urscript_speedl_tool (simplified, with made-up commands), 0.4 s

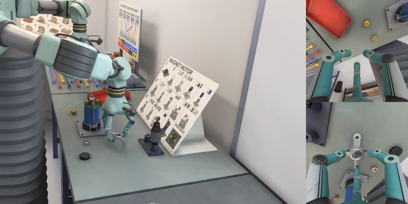R -97 524 1027, 0 100 0, -97 0 -26, 55, tips 0 -37 146, 31 18 146, -29 17 146. L -300 377 1386, 0 100 0, 41 0 -91, 34, tips 0 25 146, 21 -13 147, -22 -12 147. Base. Camera 1378, 3 36 93, 100 -8 0

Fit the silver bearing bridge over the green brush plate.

right: speedl(in_tool([-0.024, 0.012, -0.170, 0.00, 0.00, 0.05]), a=5)
right: rq_move(184)
right: set_thumb([0.000, 0.000, 0.002])
right: set_index([0.003, -0.005, 0.003])
right: set_middle([0.000, 0.000, 0.000])
left: speedl(in_tool([0.000, 0.000, 0.000, 0.00, 0.00, 0.00]), a=5)
left: rq_move(194)
left: set_thumb([0.000, 0.000, 0.000])
left: set_index([0.000, 0.000, 0.000])
left: set_middle([0.000, 0.000, 0.000])
set_base([0.000, 0.000, 0.000])
